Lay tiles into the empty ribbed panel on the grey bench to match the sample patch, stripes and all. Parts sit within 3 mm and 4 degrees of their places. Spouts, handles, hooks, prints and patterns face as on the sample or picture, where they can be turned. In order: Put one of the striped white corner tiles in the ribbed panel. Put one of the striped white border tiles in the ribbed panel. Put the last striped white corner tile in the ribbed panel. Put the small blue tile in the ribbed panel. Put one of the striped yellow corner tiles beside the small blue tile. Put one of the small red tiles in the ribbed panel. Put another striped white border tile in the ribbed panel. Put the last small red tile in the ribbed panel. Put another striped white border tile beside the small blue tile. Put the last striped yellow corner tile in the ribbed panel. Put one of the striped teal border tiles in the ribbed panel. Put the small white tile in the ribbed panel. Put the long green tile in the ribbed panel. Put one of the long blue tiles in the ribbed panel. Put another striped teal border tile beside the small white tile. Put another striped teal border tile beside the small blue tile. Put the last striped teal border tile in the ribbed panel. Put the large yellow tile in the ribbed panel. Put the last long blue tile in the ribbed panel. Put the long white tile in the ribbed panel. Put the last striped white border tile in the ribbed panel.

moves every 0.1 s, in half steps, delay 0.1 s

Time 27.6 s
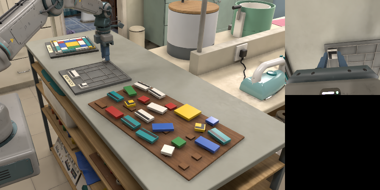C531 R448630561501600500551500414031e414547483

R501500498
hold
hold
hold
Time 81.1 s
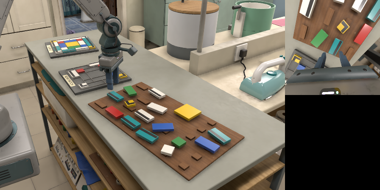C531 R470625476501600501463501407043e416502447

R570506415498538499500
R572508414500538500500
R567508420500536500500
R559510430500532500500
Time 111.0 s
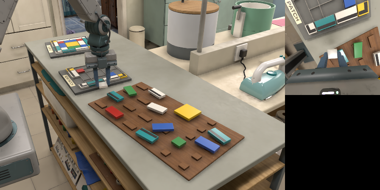C531 R452625488500600500594500535031e422500439

R438514586500478500500
R448516574502482501500
R459516557503486500500
R470516540501490498500
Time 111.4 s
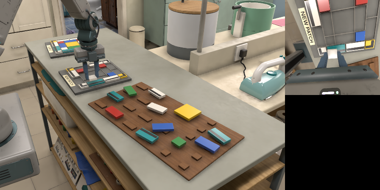C531 R441627505500600500588500547031e420505448

R482514526500494500500
R492512514
R498506506
hold
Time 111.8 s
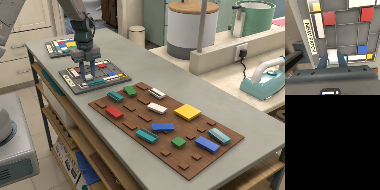C531 R436631511500600500586500551031e419508453

hold
hold
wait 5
R500506497500498500500
R501510496
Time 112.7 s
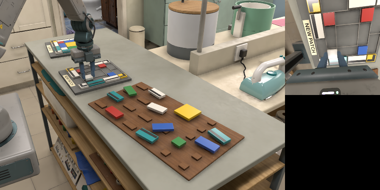C531 R436631511500600500586500551031e419508453

R503512497
R503510500
R500508500
R500506500
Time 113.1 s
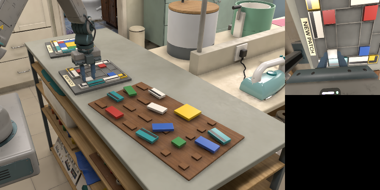C531 R437634511500600500585500552031e420509454

R500504500
R500502500
hold
hold
R500500500500500500512
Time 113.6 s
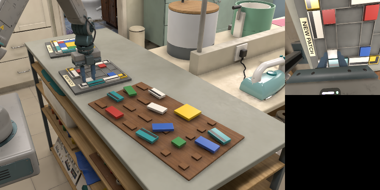C531 R437634511500600500585500552031e420510454

hold
hold
hold
R500492500
R500480500
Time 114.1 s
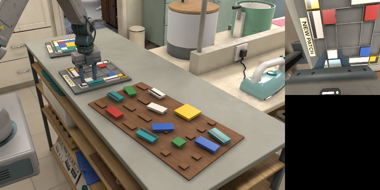C531 R437634511500600500585500552043e420510454

R507472495
R522470489500502500500
R543474478500504500500
R562480468500506500500
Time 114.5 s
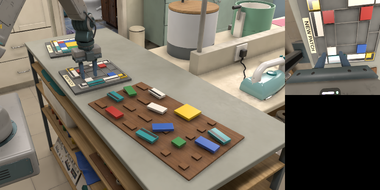C531 R438629510500600500586499552043e420507451

R577484462500506500500
R589488456500508500500
R594494453500508500500
R594500453500508500500
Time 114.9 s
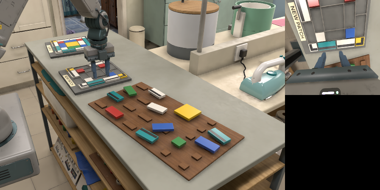C531 R457625500500600500588500547043e429506443

R589504456500508500500
R580506461500506500500
R565506467500504500500
R548508475498504499500
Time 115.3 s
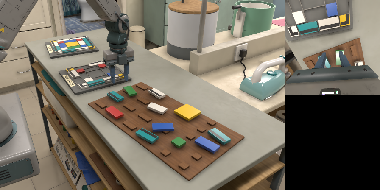C531 R474626492500600501591500542043e435508439

R533506485
R518506491500502500500
R509504495
hold
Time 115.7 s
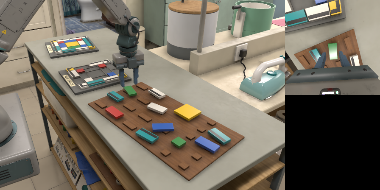C531 R482628488500600500592500540043e440510438

hold
hold
hold
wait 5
R500512500
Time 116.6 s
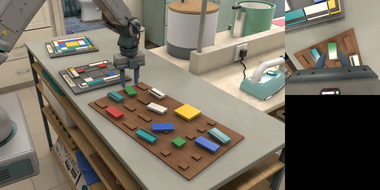C531 R482628488500600500592500540043e440510438

R500522500
R500524500
R500520500
R498514499
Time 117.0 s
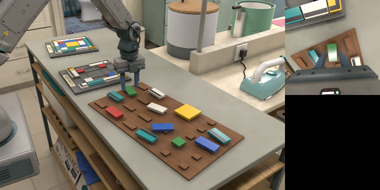C531 R482632488500600500592500540043e441512439

R500508500
hold
R500500500500500500460
R500500500500500500460
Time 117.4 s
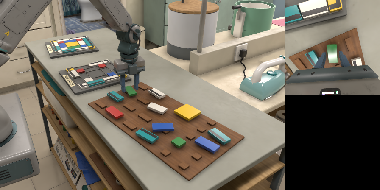C531 R482633488500600500592500540043e442513440

R500500500500500500465
hold
R500498500
R500486500e487492500
R500474500500502500500
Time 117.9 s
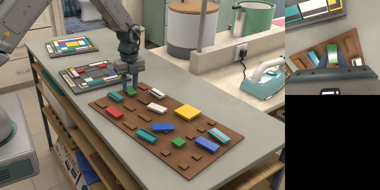C531 R482633488500600500592500540031e442513440

R492468507500510500500
R484470513500520500500
R474476523500532500500
R463482530500542500500
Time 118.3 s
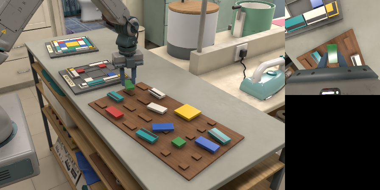C531 R480627490500600500595500530031e437510440

R457486537500550500500
R453490542500556500500
R451494542498560499500
R451498542500560500500
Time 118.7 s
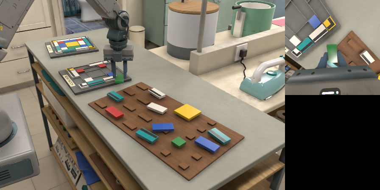C531 R470624498500600500600500491031e430508445

R451500542500560500500
R451504542500560500500
R452506544500560500500
R453508542500558500500
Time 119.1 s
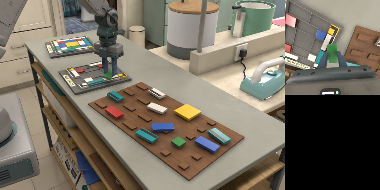C531 R458625509501600500583500444031e419509454

R457512537500552500500
R461516533500546500500
R470516525500536500500
R481516518503526500500
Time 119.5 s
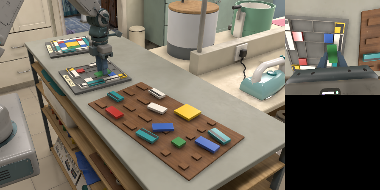C531 R450627516500600500561499421031e413511459

R488514511503516500500
R493512505500508500500
hold
hold
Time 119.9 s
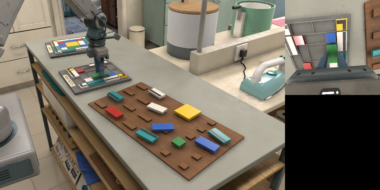C531 R448630518501600500552500415031e411513462

R500498500500500500500
R500500500
hold
hold
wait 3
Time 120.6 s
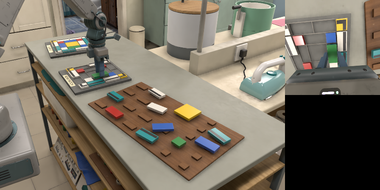C531 R448630518501600500552500415031e411513462

R500504500
R500508500
R500510500
R500510500
R500510500
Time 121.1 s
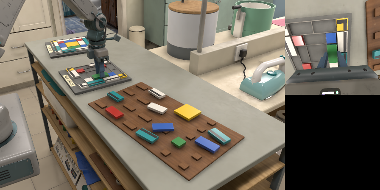C531 R448632518501600500552500415031e412515463

R501508498
hold
hold
hold
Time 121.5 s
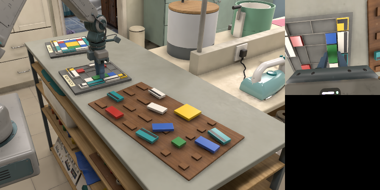C531 R448633518501600500552500415031e412515464

hold
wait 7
R500500500500500500512
hold
R500502500
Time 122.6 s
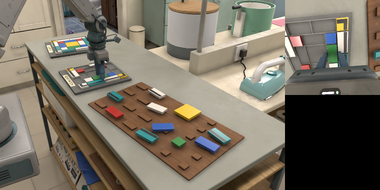C531 R448633518501600500552500415043e412515464

R500494500
R500482500
R505472491500502500500
R516472477500504500500
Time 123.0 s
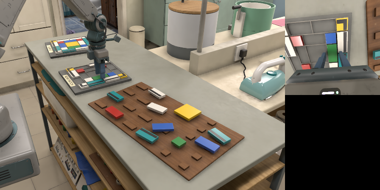C531 R448632518501600500552500415043e411514463

R531476455500508500500
R545482434500510500500
R555486419500512500500
R564490408500514500500
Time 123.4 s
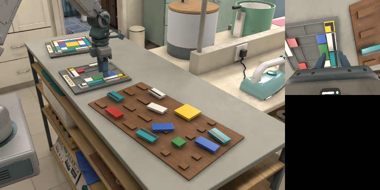C531 R456626507501600500547500411043e415508455

R566492402500514500500
R567494400500516500500
R566498402500516500500
R566500402500514500500
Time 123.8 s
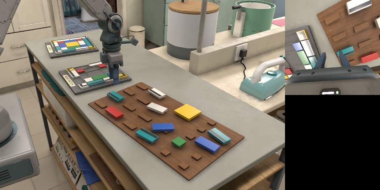C531 R470625485501600500536500407043e422504445

R566500402500514500500
R566500402500516500500e532498469
R568500403499516502500
R566502405499514502500
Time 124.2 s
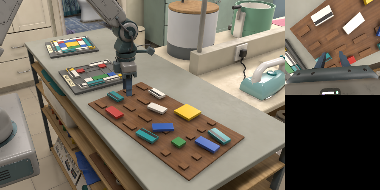C531 R483625466501600501527500404043e427503439

R568506403498514499500
R566508402498516499500
R561508408500514500500
R555510419500512500500
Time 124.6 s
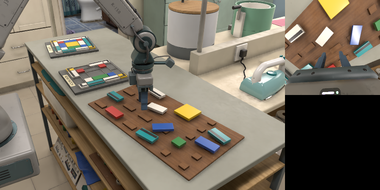C531 R497626445500600500516500401043e436504431

R545508434498510499500
R533508452498508499500
R522504469500506500500
R512502482
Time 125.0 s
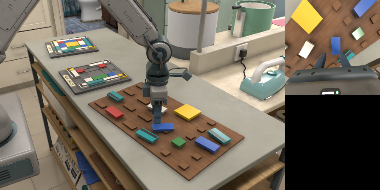C531 R507628429500600499507499400043e444508425

R506500492
hold
hold
R500512500
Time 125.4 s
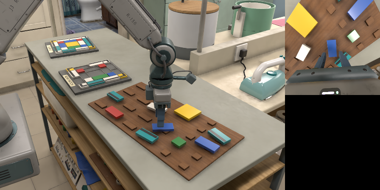C531 R509628428500600500507500400043e445508425

R501524498501502498500
R501526498
R500520497
R500514497
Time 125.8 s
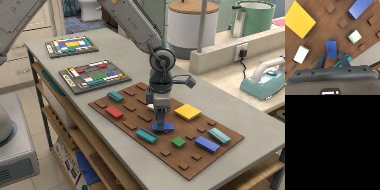C531 R509632428501600500506500400043e447510425

R500508500
hold
R500500500500500500460
R500500500500500500460
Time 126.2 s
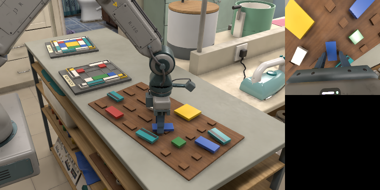C531 R509634427501600500506500400043e448511425

R500500500500500500460
R500500500
R500500500500500500460
R501500498500500500490
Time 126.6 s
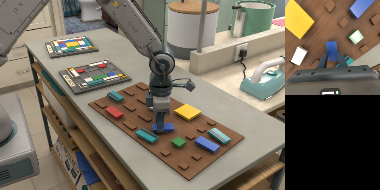C531 R509634427501600500506500400031e448511425

R500498500500500500490
R500486500500500500490
R499474502
R489468514500498500500
R478472531500496500500
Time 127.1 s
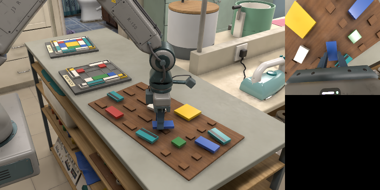C531 R508630428501600500506500400031e447509425

R462476554500492500500
R450482572500490500500
R440486588500490500500
R432490594499488502500
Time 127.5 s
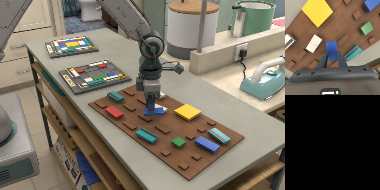C531 R500626441501600500512500401031e439505428

R431492599500488500500
R431496599500488500500
R431498599500488500500
R430500597502488501500
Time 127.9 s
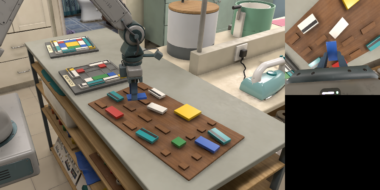C531 R485624462501600500521500402031e429502436

R430500597502488501500
R431500599500488500500
R431500599500486500500e458510546
R431500599500486500500e459512544
